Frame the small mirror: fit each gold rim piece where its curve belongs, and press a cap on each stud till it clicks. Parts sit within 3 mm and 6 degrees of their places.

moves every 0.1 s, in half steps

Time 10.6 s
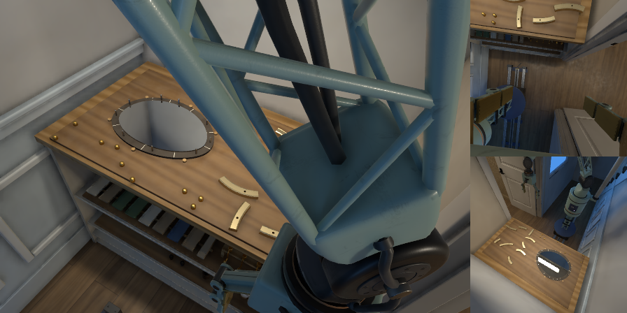C547 R533637285500600500588500453176e462459270

hold
R500504500
R500516500e500516500
R500532500e498534499
R500546500e500544500
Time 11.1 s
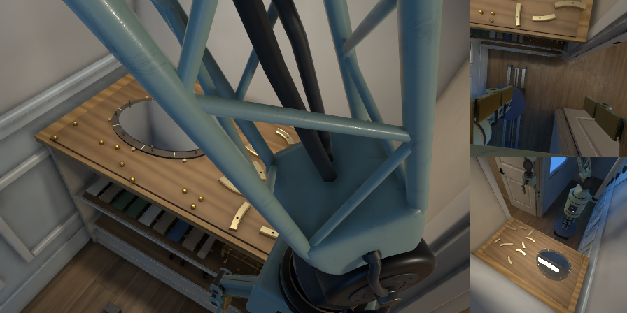C547 R533642285500600500588500453176e463462270

R500554500e506548502
R500550500e506546502
R500542500e500542500
R500538500e497540500
R500542500e500542500
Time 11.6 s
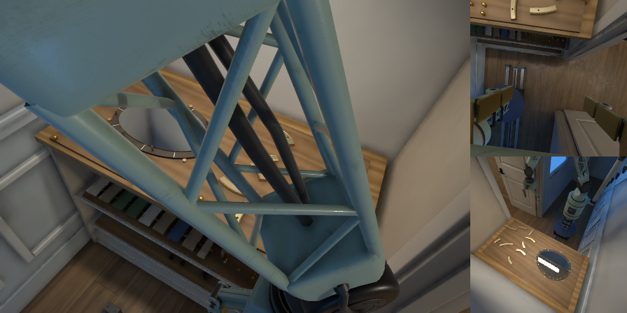C547 R533655285500600500588500453176e463475270

R500540500e500540500
R500536500e497538500
R500526500e491534498
R500514500e491520498
hold
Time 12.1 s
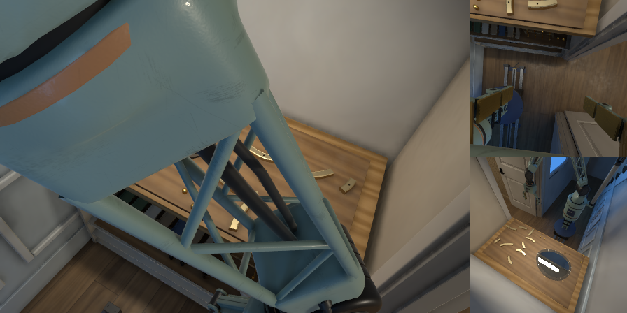C547 R533662285500600500588500453176e462484270

hold
hold
hold
R497500513500500500460
R494498529500500500460
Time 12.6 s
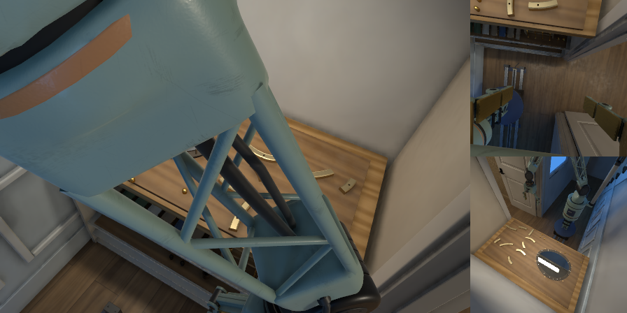C547 R532662286500600500588500453176e462483270

R492494553500500500460
R489492574
R485492591
R484492601
R483492605
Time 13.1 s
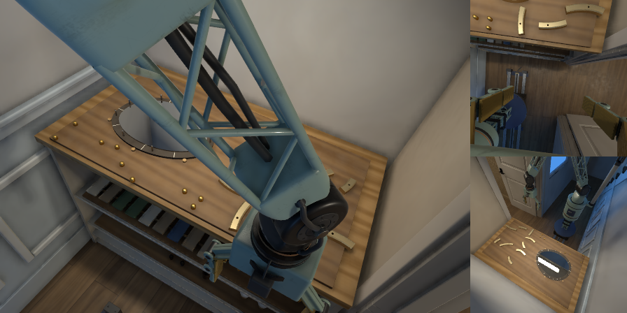C547 R529659309500600499588499453166e459483282

R483490605504500501460
R482490604504500501460
R485490604504500501460
R483492605504500501460
R483492605503498500460
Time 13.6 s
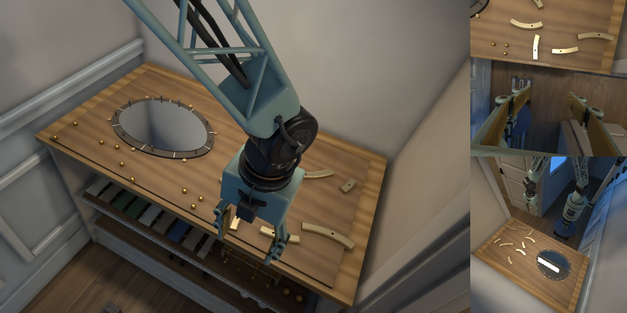C547 R524657338500600499588499453094e455485297

R482492604503498500460
R483490605504500501460
R483490605504500501469
R483490605
R483492605
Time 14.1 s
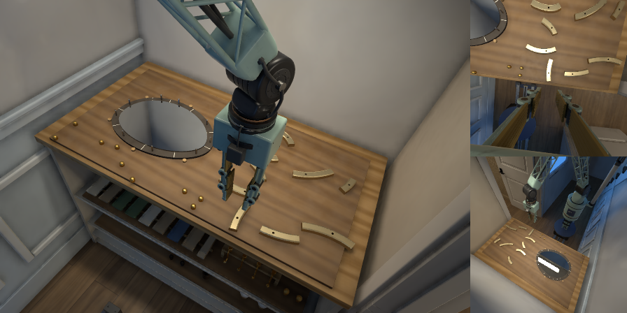C547 R519654367501600498588499453041e451489312

R485492604
R485490604
R483490605
R483492605
R483492603
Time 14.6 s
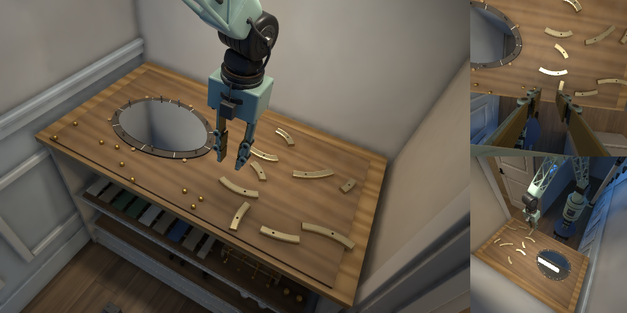C547 R514651395500600498588499453041e448496327

R485492597
R486492589
R488494571
R492496553
R495498537
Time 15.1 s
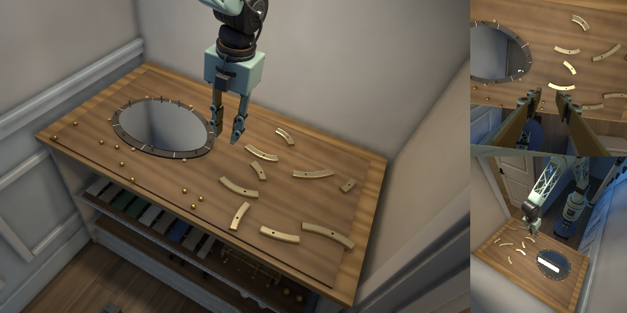C547 R511649415500600499588499453041e446502339

R497500526
R500498513
hold
hold
hold
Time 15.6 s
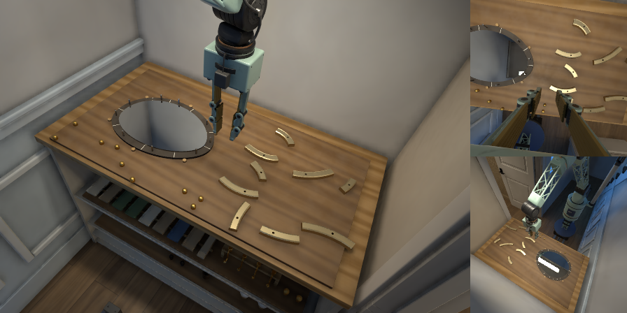C547 R511649418500600500588500453041e446503340

B501500500
B509500500
B523500500
B537500499
B546500499
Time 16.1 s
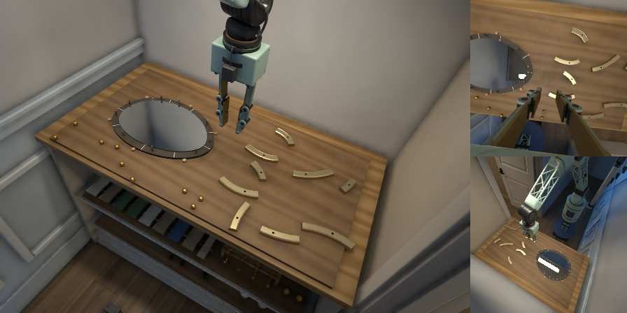C547 R516649427501600501588500453041e450503347

B548501499
B544501500
B533500500
B517500500
hold
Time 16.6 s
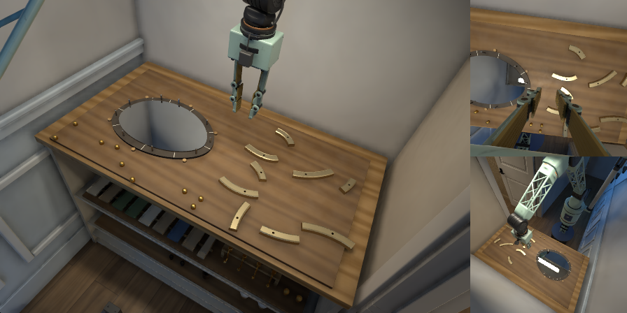C547 R525649443500600499588500453041e460504366

hold
hold
hold
hold
R503500500
R511504496
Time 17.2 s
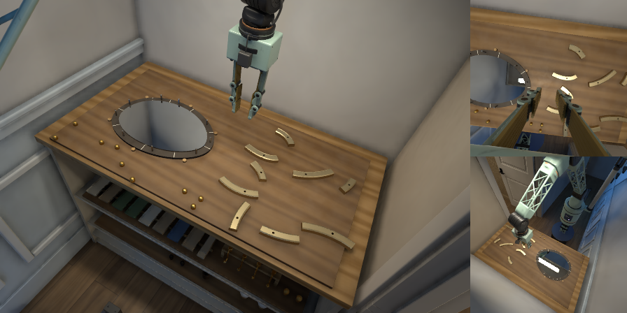C547 R524649443500600500588500453041e460503365

R523508493500502500500
R545516485500506500500
R566522479500508500500
R583528475500508500500
R592530472500508500500
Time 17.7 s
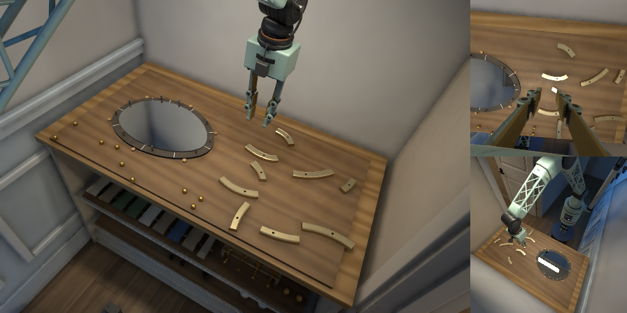C547 R536653439500600500586500449041e469509364

R595532472501508498500
R595532472501510498500
R594532471500510497500
R597532470501510496500
R595532472501510496500
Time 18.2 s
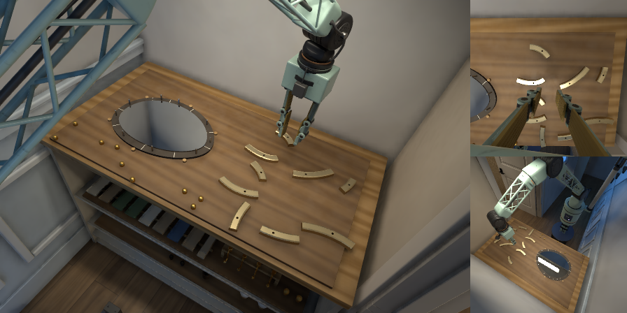C547 R565662430499600500581501441041e486523362

R597530470501508496500
R595532472501508496500
R594532471500510497500
R595532472500510497500
R597534473501510496500
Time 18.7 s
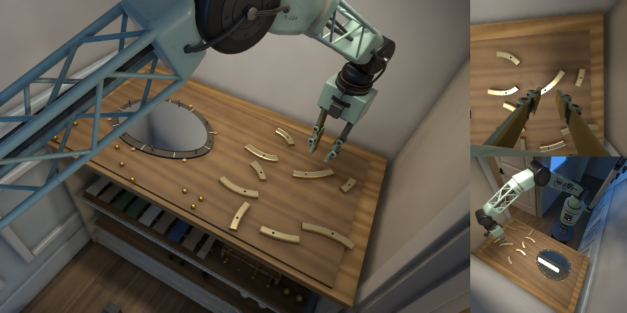C547 R591670422498600499576501434041e503542360

R595534472501510496500
R592538472501508496500
R586544474501508496500
R573546480501508496500
R553546486
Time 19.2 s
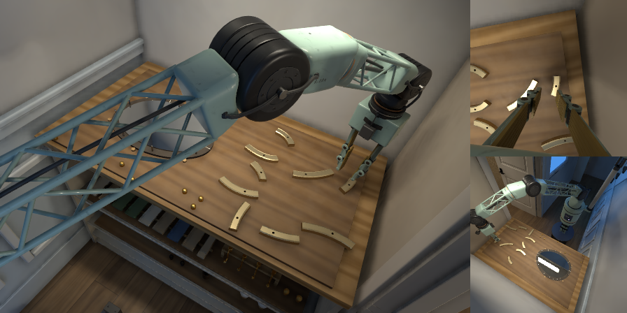C547 R614681415498600500570501428041e518566356

R535544492501502496500
R517532498501502496500
R507522501
R502508501
hold
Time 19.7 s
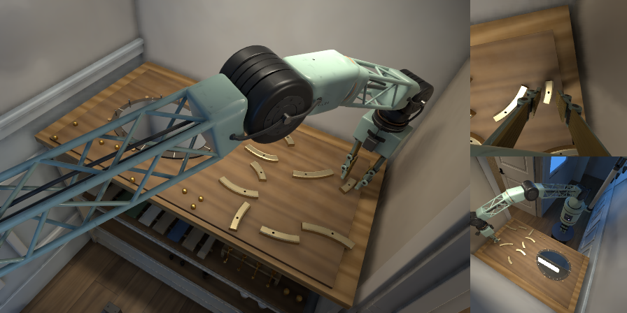C547 R619688414499600500569500427041e521574356

hold
hold
hold
R500508500
R500516500
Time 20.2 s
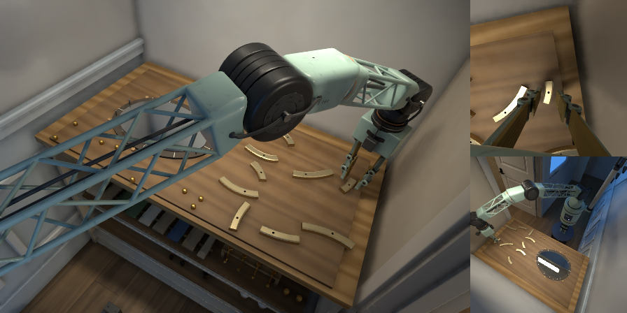C547 R619689414500600500569500427041e520574356

R502524501
R502526501
R500524500
R500516500
R500506500
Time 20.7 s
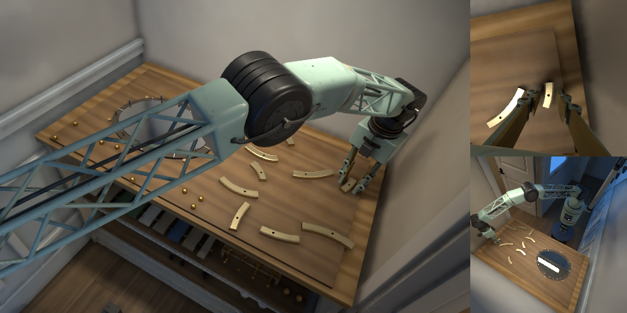C547 R619695414500600500569500427041e521577356

hold
hold
R500498500500500500474
hold
hold
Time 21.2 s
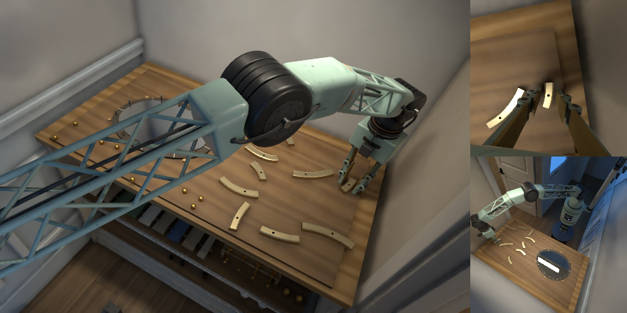C547 R619695414500600500569500427038e521577356

hold
hold
hold
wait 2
R500488500
R496470502500498500500
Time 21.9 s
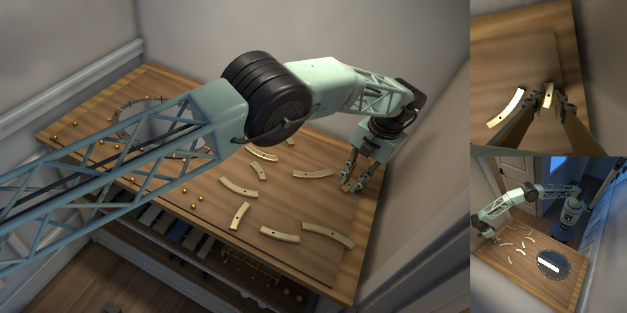C547 R619695414500600500569500427025e521577356

R482446509500494500500
R465436521500486500500
R437444536499476502500
R414466548499466502500
R402486554497462500500
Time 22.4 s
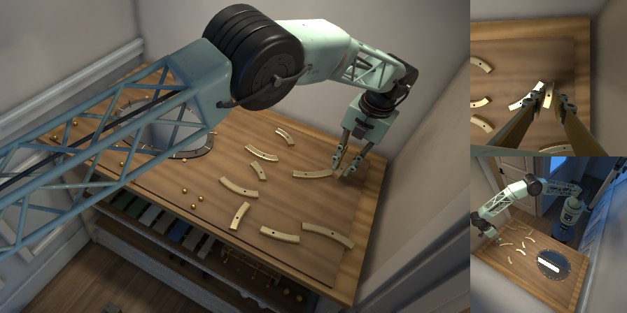C547 R609682420501600501578500438025e512558359

R400492555499462502500
R402498554499462502500
R403498552499462504500
R402498554499462504500
R402500554500462503500
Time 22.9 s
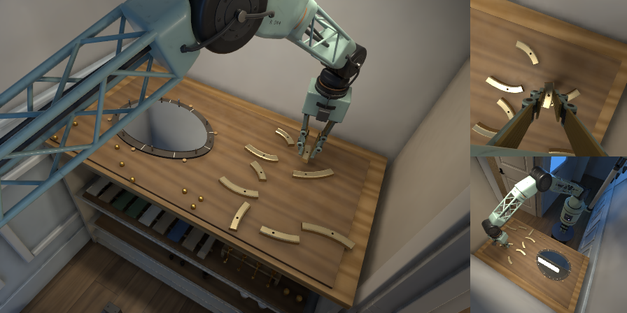C547 R582681434502600500596499470025e497543369

R402500554500462503500
R402498554500462503500
R403498555500462503500
R400500555500462503500
R402500554500462503500
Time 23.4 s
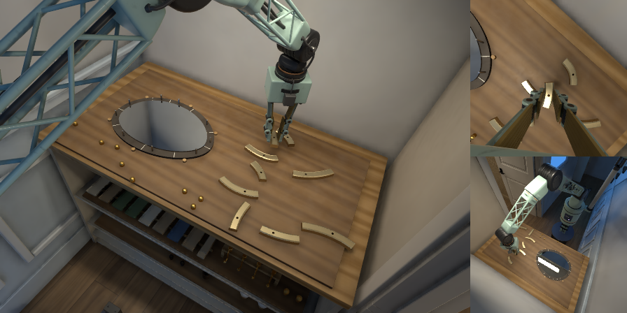C547 R552681451502600500599498510025e482534378

R402498554500462503500
R402500554500462503500
R403500555500462503500
R403500555500462503500
R402498554500462503500
